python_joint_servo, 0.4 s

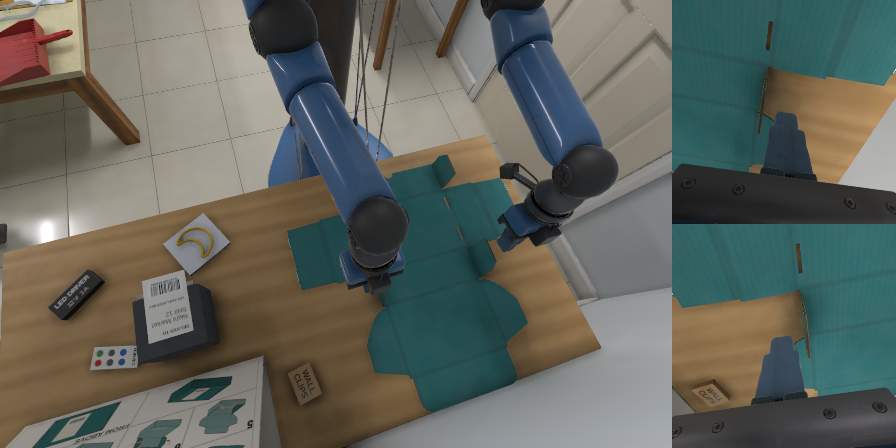R joints -8 28 62 1 -80 8, 631 -139 88, 16 4 -99, 0 100 4, 0. L joints -6 28 62 1 -81 5, 634 154 89, 16 -4 -99, 1 100 -4, 0. Torso joints 785. Base. Camera 712 -263 699, -32 15 -93, 29 95 6
right.servo_j([-0.131, 0.483, 1.088, 0.016, -1.403, 0.138])
right.gripper.move(0.000)
left.servo_j([-0.101, 0.488, 1.082, 0.024, -1.406, 0.091])
left.gripper.move(0.000)
torso.move(0.785)
base.move(0.000, 0.000, 0.000)

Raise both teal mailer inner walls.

right.servo_j([0.027, 0.362, 1.235, 0.066, -1.590, -0.010])
right.gripper.move(0.040)
left.servo_j([0.057, 0.385, 1.204, 0.059, -1.584, -0.073])
left.gripper.move(0.040)
